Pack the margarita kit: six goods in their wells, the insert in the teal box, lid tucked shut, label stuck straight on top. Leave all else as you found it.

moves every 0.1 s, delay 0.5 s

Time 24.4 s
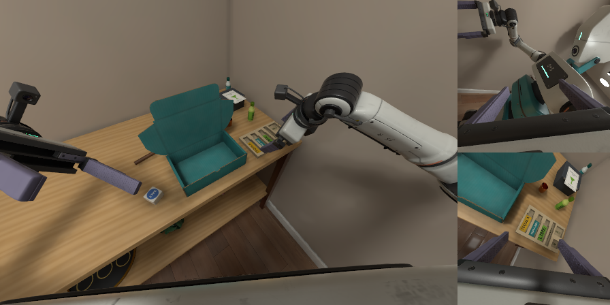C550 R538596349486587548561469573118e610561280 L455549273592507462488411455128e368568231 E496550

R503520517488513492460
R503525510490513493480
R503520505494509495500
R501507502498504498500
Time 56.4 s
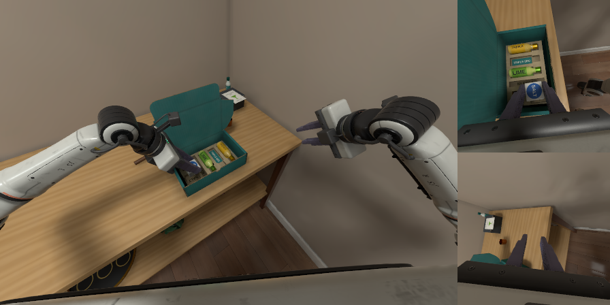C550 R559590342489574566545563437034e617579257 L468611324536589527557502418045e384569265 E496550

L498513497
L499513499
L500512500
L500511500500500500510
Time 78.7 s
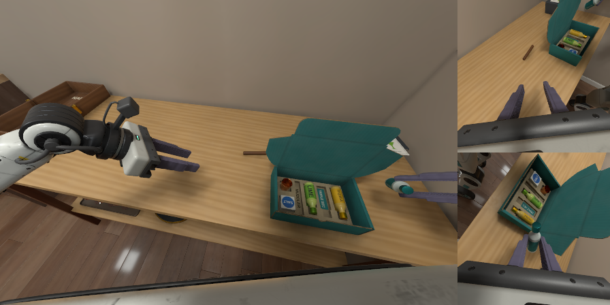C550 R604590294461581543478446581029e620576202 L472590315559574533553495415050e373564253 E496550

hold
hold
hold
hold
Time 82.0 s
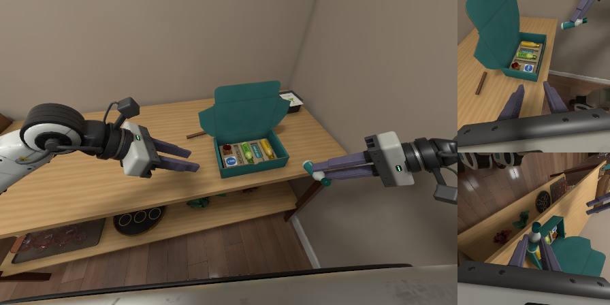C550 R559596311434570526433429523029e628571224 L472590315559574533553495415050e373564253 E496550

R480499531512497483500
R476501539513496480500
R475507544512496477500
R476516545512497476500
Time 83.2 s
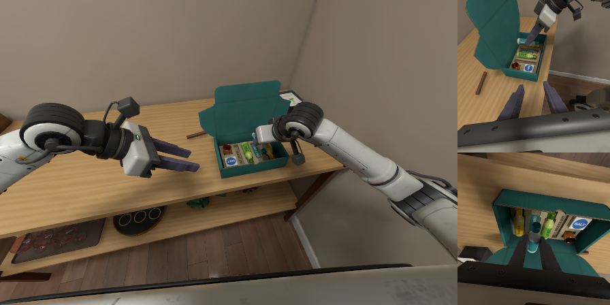C550 R527610352486582555403498477029e599579279 L472590315559574533553495415050e374564253 E496550

R502508499500501500500
R503516499
R502518499
R501516500500500500510
R500510500500500500505
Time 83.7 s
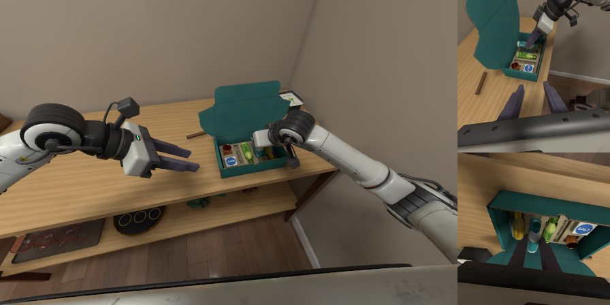C550 R527613353487582556403500477029e598581279 L472590315559574533553495415050e373564253 E496550

R500503500
hold
hold
hold
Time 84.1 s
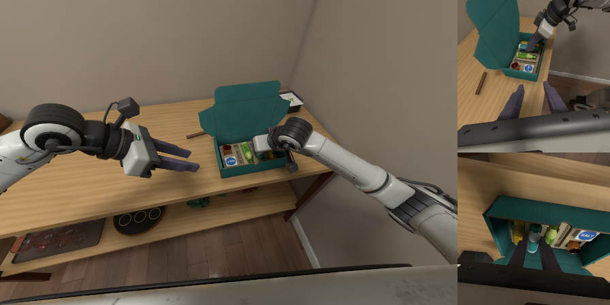C550 R528619353487582556402500478029e598582277 L472590315559574533553495415050e373564253 E496550

hold
hold
hold
R500486500 L497507518500500502500
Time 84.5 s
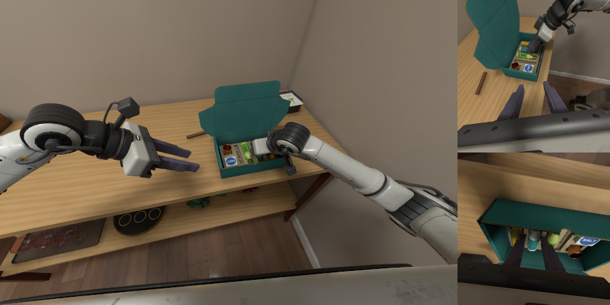C550 R528621353487582556402500478038e599583276 L472590315559574533553495415050e373564253 E496550

R501472498500502503500 L495515538501501504495
R510467490498509512500 L493519548501502504500
R519467480496516520500e524498479 L491520551500502505488
R529470472494520525500e534497465 L490521551500502506500
R537476471493521527500e542491454 L489521551501502506481
R540484475493520526500e543484448 L490520549502502507500
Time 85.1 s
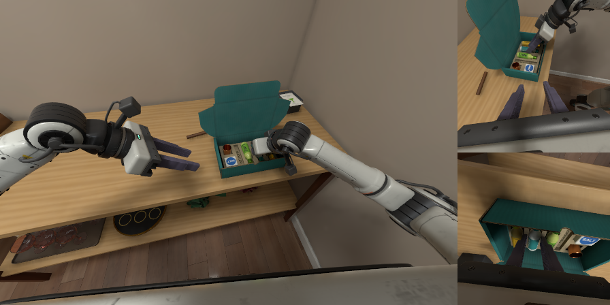C550 R528619353487582556402500478034e599582277 L471591318558575533553496415050e374565254 E496550

R541490480493518524500e539477445 L491518546502502508500
R538493482493516520500 L491516545502502508500
R533494482492515516500e524474455 L491515546502502509500
R529494481492515514500e511491459 L492514546503502511500
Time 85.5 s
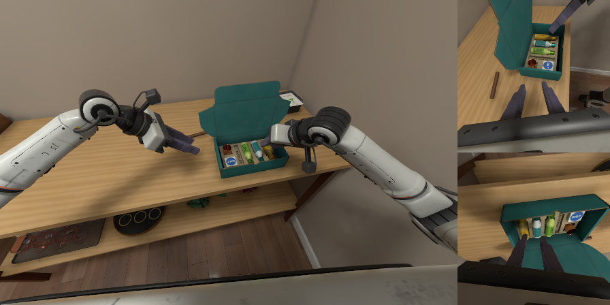C550 R536604344477580556404473500034e609580268 L468600340554579530550500413038e383567265 E496550

R529494477491515513500e500509460 L494514541503503512497
R531492472490516514500 L496512532503503511500
R534490465488519516500 L498506517
R536489461487521516500 L499501505502500502500
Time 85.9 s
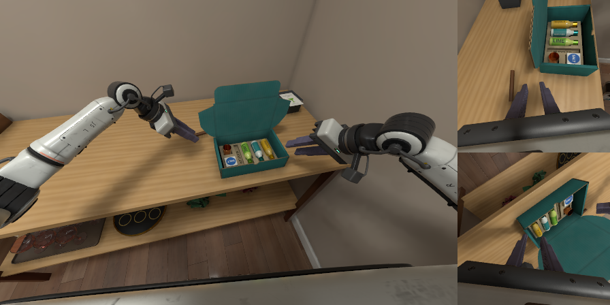C550 R554599335465575556424442530034e626570244 L464608361546584530546506411031e395566277 E496550

R533489462487519515500
R525491470490514513500 L499500501
R513496485494508507500
R504500496
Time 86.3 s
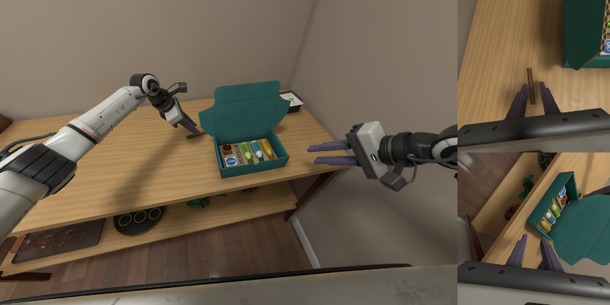C550 R567595324461574554448433553034e627572226 L461615378534589530540515409031e410560288 E496550

hold
hold
hold
hold
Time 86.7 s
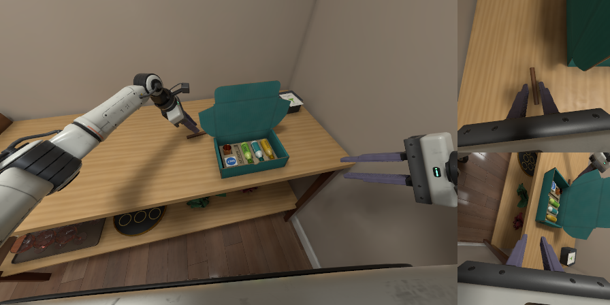C550 R581590309458574553481436574034e619581211 L461615380532589531539517410028e411560289 E496550

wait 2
L504511503
L507521506
L508524507
L507520507500501500500
R500500500 L504511504
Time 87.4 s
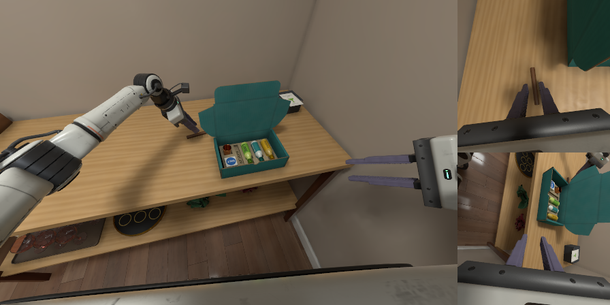C550 R582590308458575552484438576034e619581211 L461615380532589531539518410028e411560289 E496550

L501503501
hold
L500500500500499500483
hold
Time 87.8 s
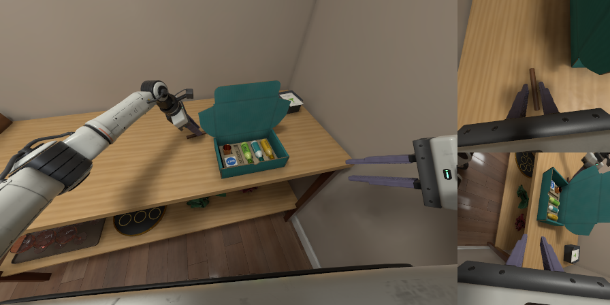C550 R582590308458575552484438576034e619581211 L463622382533589531539517410028e416562290 E496550

hold
hold
hold
L500500500500500500494
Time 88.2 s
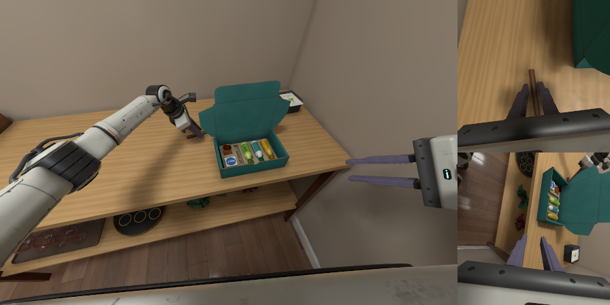C550 R582590308458575552484438576034e619581211 L464625383533589531538517409028e419562290 E496550

L500500500500500500504
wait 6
L499482500501501502500
L498463501501501503500
L497450500499500502500
L496445498498497501500
L496441494496494498500
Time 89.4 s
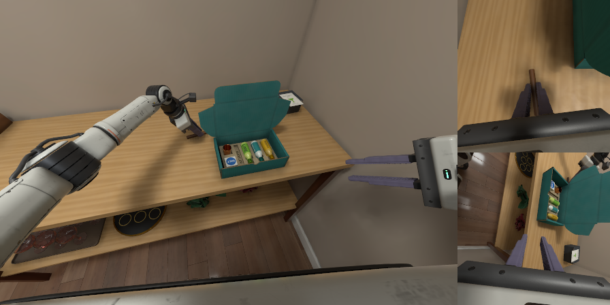C550 R582590308458575552484438576034e619581211 L464625383533589531539517410015e419562290 E496550

L497440489494491495500
L500442480493490491500
L504446470492489489500
L508455460492489488500
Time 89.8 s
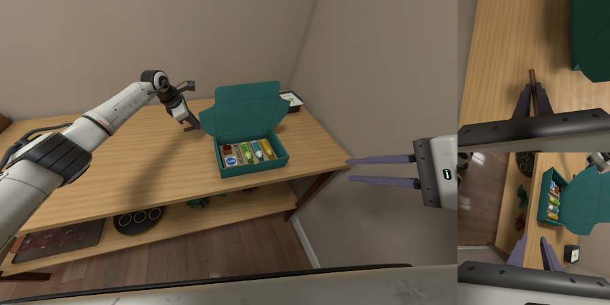C550 R582590308458575552484438576034e619581211 L464611383530590531538519410015e416556292 E496550

L513465452492491487500e474507487
L517477445493494488500e474515484
L519485441494496489500e476518483
L521492440495496490500
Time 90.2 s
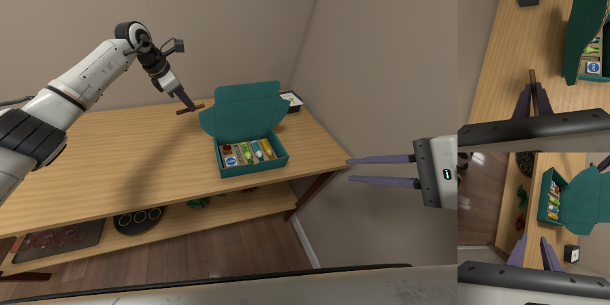C550 R582590308458575552484438576034e619581211 L462585378533590529550509414015e411545292 E496550

L524497441496497491500
L527502442496497493500
L529506443495497494500
L533511447495495495500
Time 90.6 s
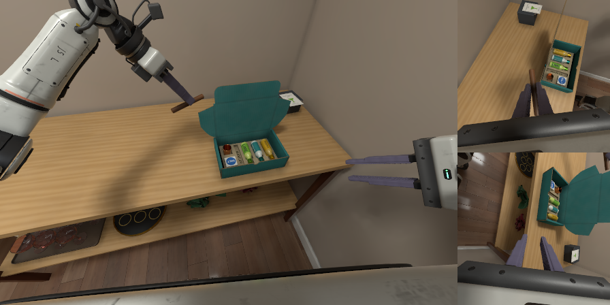C550 R582590308458575552484438576034e619581211 L468568357545586525562490422015e400547286 E496550

L536517455495492498500
L540525480495486504500
L541530507494480509500
L534531531495476512500
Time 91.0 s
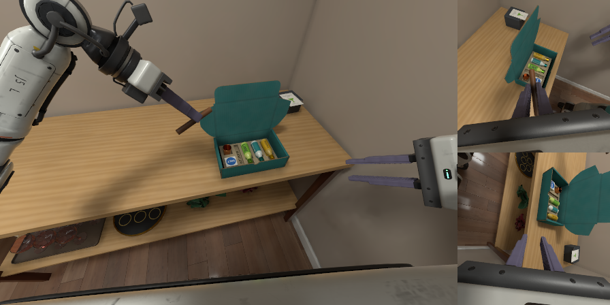C550 R582590308458575552484438576034e619581211 L478566331554581524565479427015e391554279 E496550

L524531545497475513500
L517532550498475512500
L513535550500475511500
L510540547502474510500
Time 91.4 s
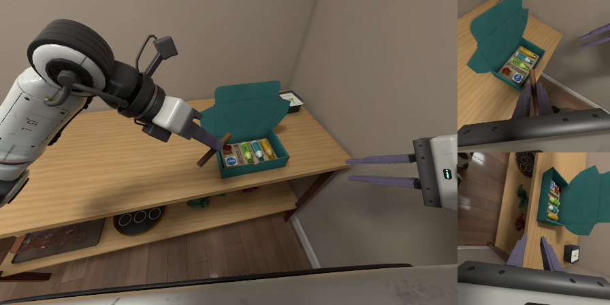C550 R582590308458575552484438576034e619581211 L493574314551582527575473439015e397558282 E496550

L507544541503474508500
L503546529503476505500
L500544517504479502500
L499527507503488501500
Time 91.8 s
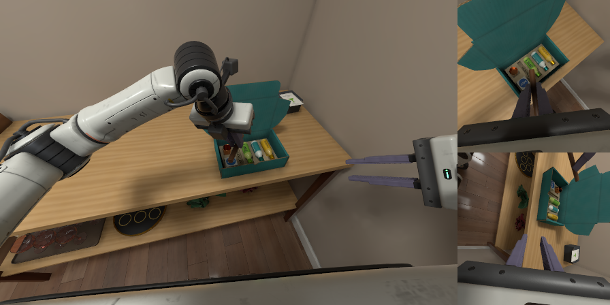C550 R582590308458575552484438576034e619581211 L505588331522591534595487473015e421554294 E496550

L498509502
L499502500
hold
hold
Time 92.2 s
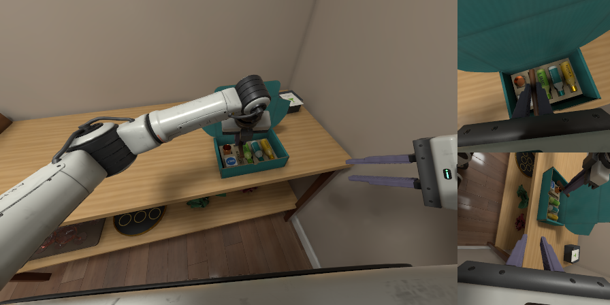C550 R582590308458575552484438577034e619581211 L508606348496592540599500511015e442555295 E496550

hold
L499508500500499499500
L499516501
L499519501
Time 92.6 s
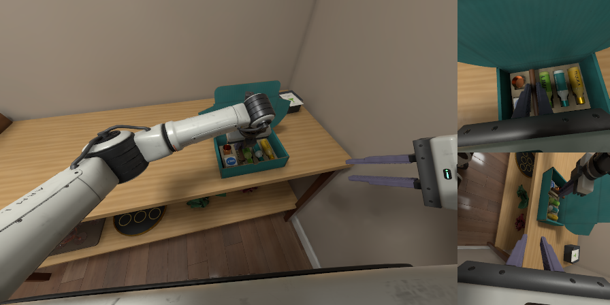C550 R582590308458575552484438576034e619581211 L508613350490590542598501521015e445558294 E496550

L500517500500500500510
L500510500500500500505
hold
hold
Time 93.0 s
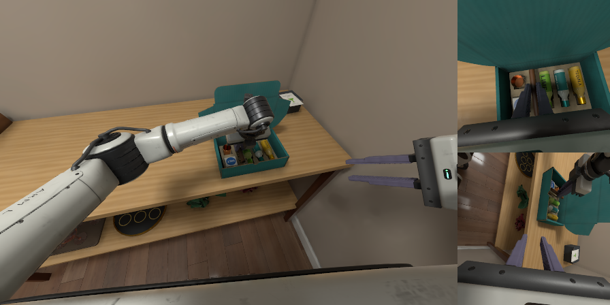C550 R582590308458575552484438576034e619581211 L508616350491591541598500522015e445559294 E496550

L500500500
hold
hold
hold
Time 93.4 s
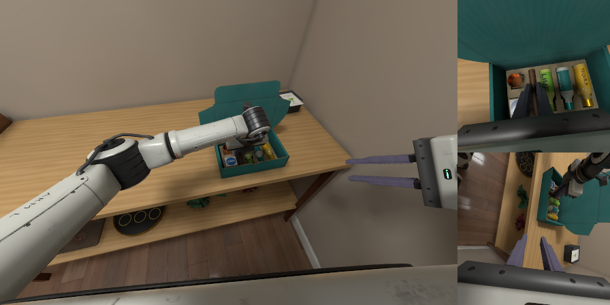C550 R582590308458575552484438576034e619581211 L508622350491591541598500522016e445562293 E496550

R496500521501500501500 L500486500500500498500
R492499542501500503500 L498473499500499494500
R490499553501500505500 L491470498502499484500
R488500556502500506497 L482471496504500473500e431518489
R487500557503500506500 L471472493503499466500
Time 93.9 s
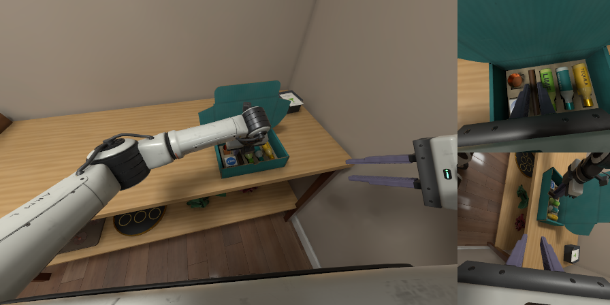C550 R582590308458575552484438576034e619581211 L508622350491591541598500522020e445562293 E496550

R489500557503500506500e507482542 L465474491501498463503
R492501553503500504500e498492542 L465476490497498464500
R493502550503500502500e489506541 L467478491494498466500
R492504551 L469477492491497467500
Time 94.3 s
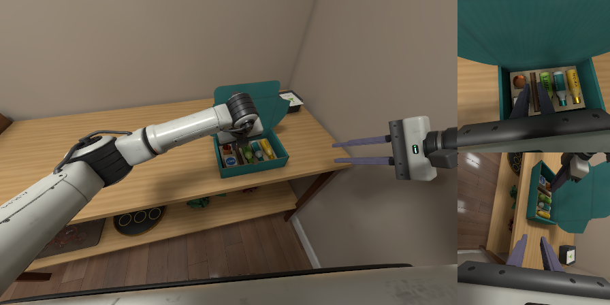C550 R578590326454571552487436576034e625575222 L505611349507590544596482523020e435561293 E496550

R489505555502500499496 L470477493487496467505
R486505558501500497500 L473475497482495467500
R482507557500500495500 L476475499478495469500
R476507553500500493500 L480475501475495472500
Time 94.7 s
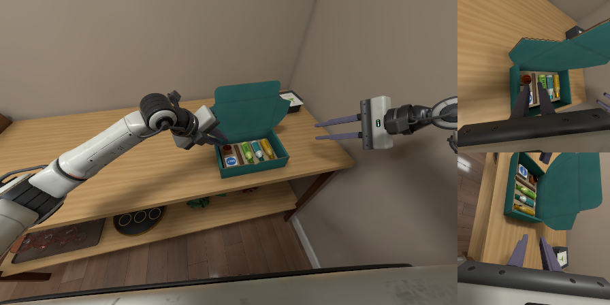C550 R573591350448566554491433574031e628567242 L491599346551574544572435526020e401572278 E496550

R470507548499501493500 L484474504473496473500
R467506538498502494500 L489473508472496475500
R467505528498502495500 L493471514470496478500
R477503516499502497500 L500469521468496480500
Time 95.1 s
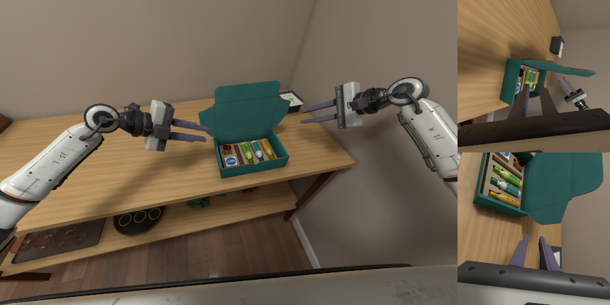C550 R568593374449567554489433573027e617572264 L478588343579550535531417547025e385576260 E496550

R491501506 L508469528467495483500
L519476529469495486500
L527485524473495490500
L522493515482497494500
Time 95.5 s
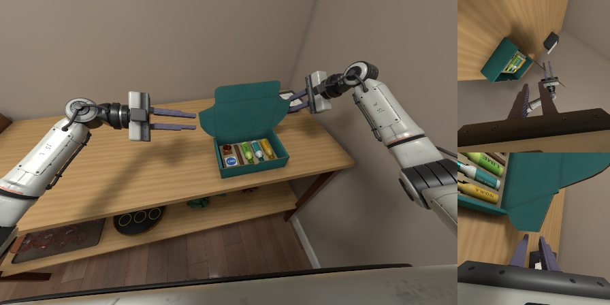C550 R555596393456573552483436575027e601569285 L471577346593527525497439579025e386578259 E496550

L509498506
L501501501499499500500
hold
L500500500501499500497
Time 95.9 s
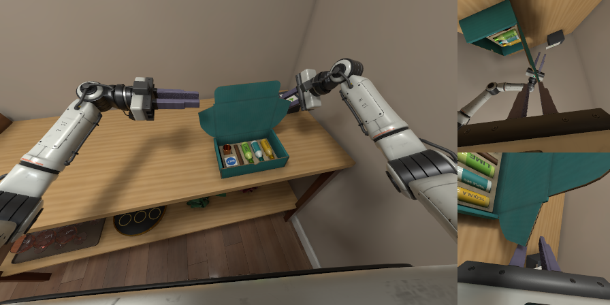C550 R551597395458574553483437576027e595567290 L476565358597515521481486597025e393573271 E496550

L510501502
L523504505501500500500
L531505507501500500500
L531505508
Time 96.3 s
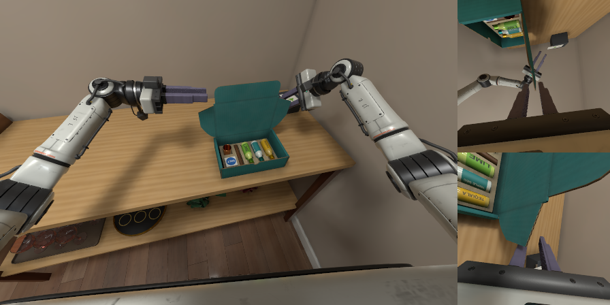C550 R551597395458574553483437576027e595567289 L480564360597514522478498598025e397572275 E496550

L520503505501500501492
L508501501
L501500500500499500500
L499500500500499500486e502504499
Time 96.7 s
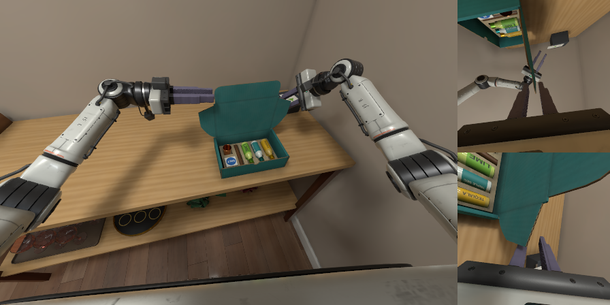C550 R551597395458574553483437576027e595567289 L487565362597513522478497598022e399573276 E496550

L499500500500500500500e503503500
hold
L500500500
hold
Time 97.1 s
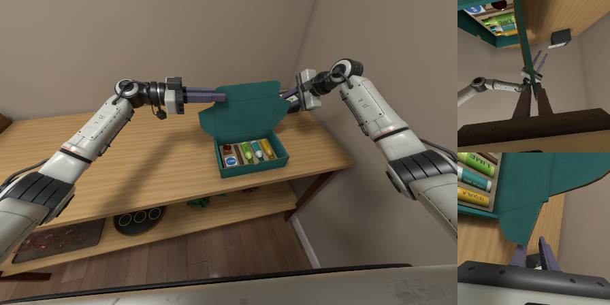C550 R551597395458574553483437576027e595567289 L495566363597514522478496598014e404573280 E496550

hold
L503501489516500503500
L506503479533500507500
L506505477538501508500
L505507481538501509500
L504508484539500509500
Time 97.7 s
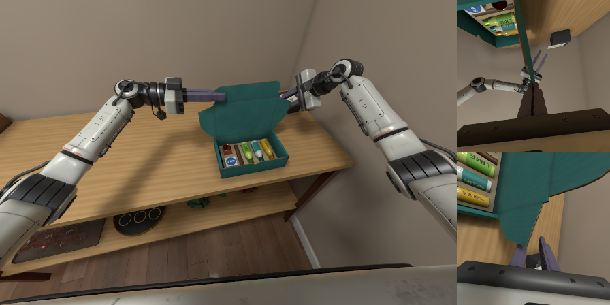C550 R551597395458574553483437576027e595567289 L494566364596514523478496597002e405574279 E496550

L503508487539500509500
L502509491539500509500
L502509495539500509500
L501509497539501509500
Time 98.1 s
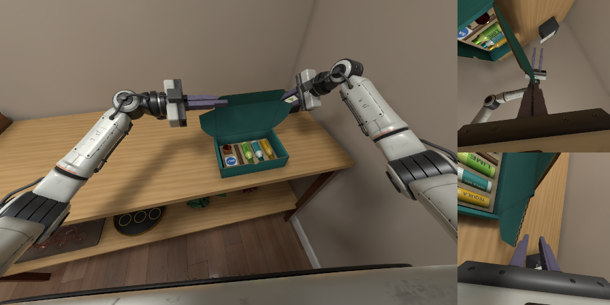C550 R551597395458574553483437576027e595567290 L496567355595512528481452585002e401580273 E496550

L501509498539501509500e517520488
L501509500539500509500
L500509501539500509500
L500508502539500509500
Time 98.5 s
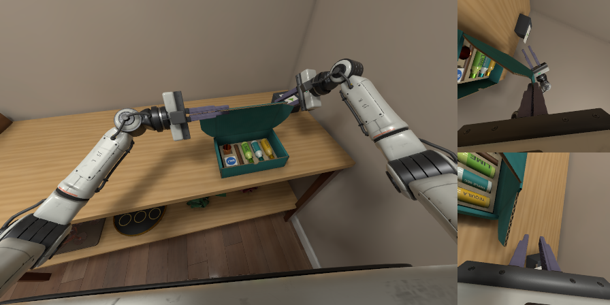C550 R551597395458574553483437576027e595567289 L497570350594506534490410543002e400588264 E496550

L500508502536500508500
L500505502523499505500
L500501501506499502513
L500495503485499497500
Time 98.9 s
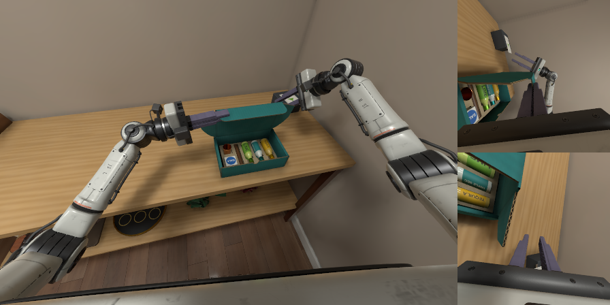C550 R551596395458574553483437576027e595567289 L498574349594498534503401486002e407596259 E496550

L499491505469500493523
L499490507462500492500
L498491509461500492503e486484513
L498491510461500492500e490483515
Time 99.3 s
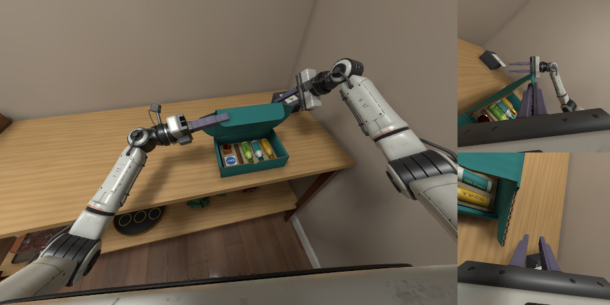C550 R551596395458574553483437576027e595567289 L497577350594492532511415448002e414599258 E496550

L497492511461500492500
L497491512461500491500
L497491512463500492500
L498495508477500495500
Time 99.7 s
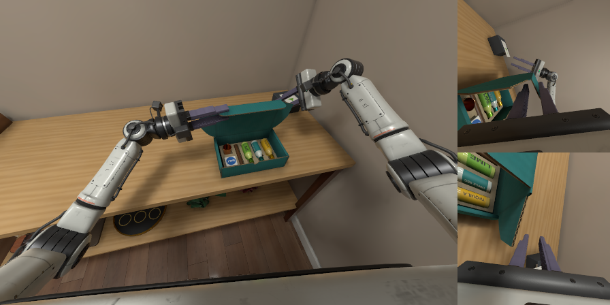C550 R551596395458574553483437576027e595567289 L497573353594498535501400492026e408595261 E496550

hold
hold
hold
L487500495
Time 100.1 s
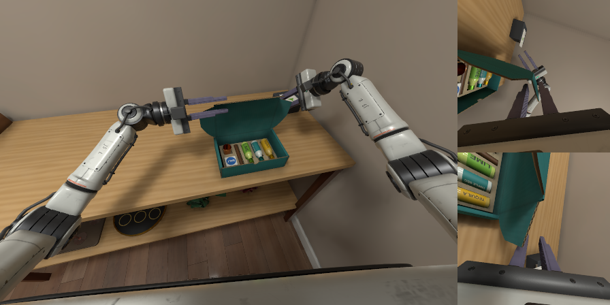C550 R551597395458574553483437576027e595567289 L496569358594507533489414549026e404587268 E496550

L473502490
L466503487505501502500
L468505484512504505500
L474509483521506511500
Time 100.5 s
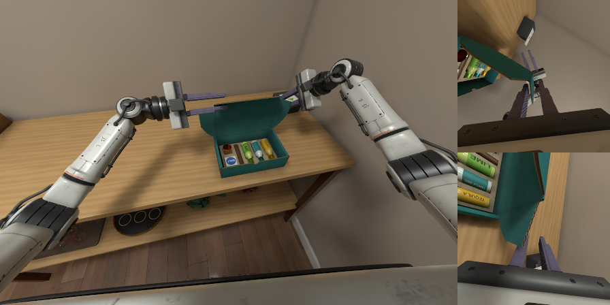C550 R551597395458574553483437576027e595567289 L496568359594508532487421560026e404584271 E496550

L481512483528508516500
L486514486531509520500
L489515491532509522500
L489514495532508523500
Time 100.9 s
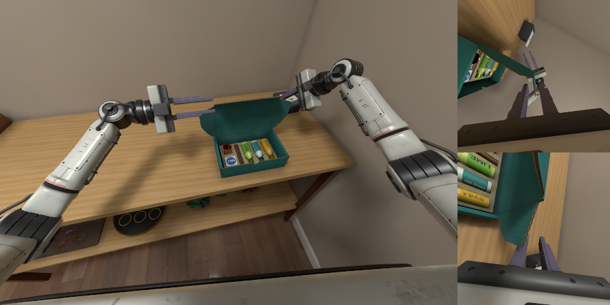C550 R551596395458574553483437576027e595567289 L484569354595509531489417555026e398584266 E496550

L488514499531508523500e494494500
L486513504530508523500
L486512508529508524500
L485512511529508525500
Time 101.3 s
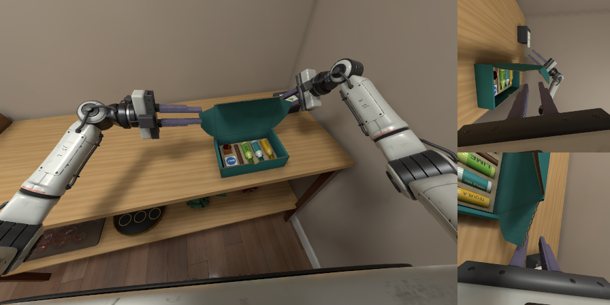C550 R551597395458574553483437576027e595567289 L476575348594521526518403515026e392583261 E496550

L484512514528509526500
L486512516527510527500
L487512518526510528500
L489512520525510529500
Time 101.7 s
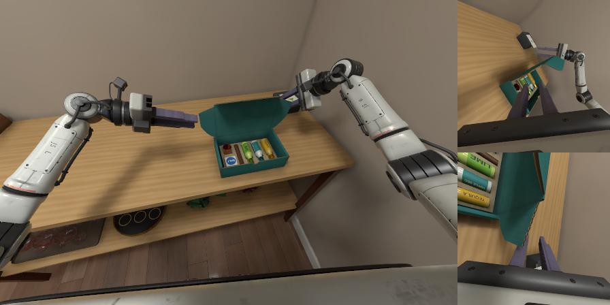C550 R551596395458574553483437576027e595567289 L470581348586541530549420467026e389580261 E496550

L491511522523511529500
L495511523522511530500
L499512525521511531500
L504511526519510532500
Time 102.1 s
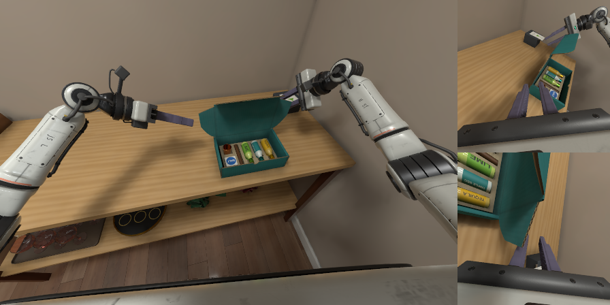C550 R551596395458574553483437576027e595567289 L464586355571558540566466433026e387575263 E496550

L509510526516509533500
L517509523512508531500
L521506518508506527500
L514502510504502516500
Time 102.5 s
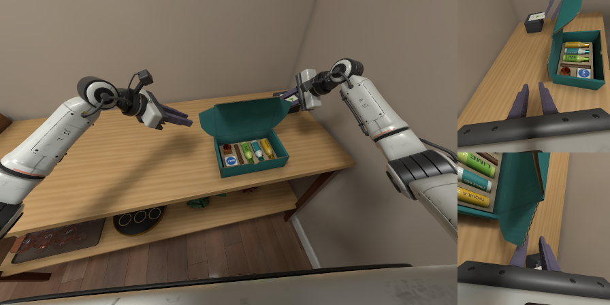C550 R551596395458574553483437576027e595567289 L460592365549569553555523420026e388570269 E496550

L504500503501500505500
hold
hold
hold
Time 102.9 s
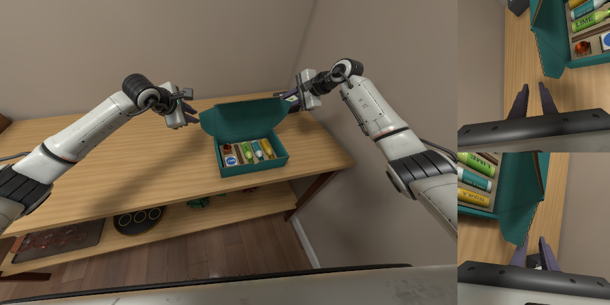C550 R551596395458574553483437576027e595567289 L466596375522574564523560423026e398566279 E496550

hold
L500501500
hold
hold
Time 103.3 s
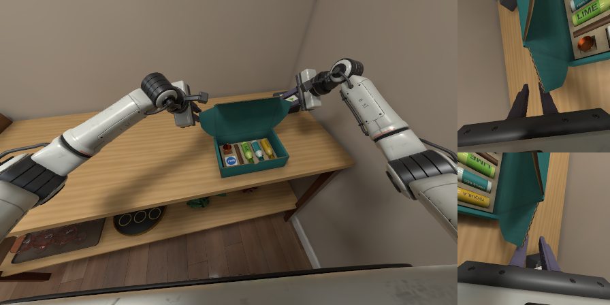C550 R551596395458574553483437576027e595567289 L468596377516574565516563424026e404564284 E496550

hold
R501500493499500500500 L503501494
R502500486e507507491 L506501488
R502500485 L505500486
R502500487 L504499488
